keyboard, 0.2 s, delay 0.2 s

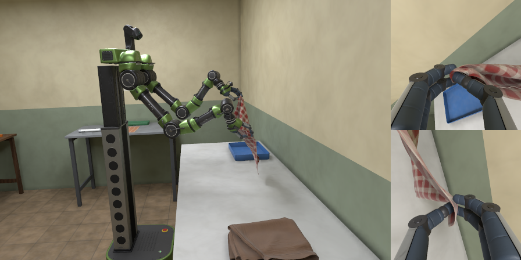R 308 392 1636, 81 55 19, 58 -80 -14, 0, tips 0 -6 143, 12 3 144, -12 2 145. L 302 208 1996, 87 48 13, -27 67 -69, 0, tips 0 2 140, 12 -8 145, -12 -4 143. Base. Camera 709, -1 21 98, 100 4 0

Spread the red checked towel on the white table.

R> a2 r12 s14 k2 e1 l1 L> d3 f14 w2 k5 q3 j5 middle 0 1 0
